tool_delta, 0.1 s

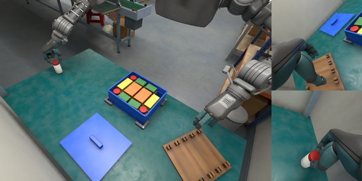R -439 544 683, 1 100 0, -96 1 -29, 17, tips 15 23 124, 16 68 125, 6 43 70, -10 40 62. L 301 452 275, 0 100 -1, 82 0 57, 70, tips 15 -4 124, 24 -89 126, 7 -89 126, -10 -40 66. Base. Camera 630, 6 74 67, 100 -8 0

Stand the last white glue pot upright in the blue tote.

R503497463500500499485t501512498i501490497m500500497r500500497 L500500500t500500500i500500500m500500500r500500500
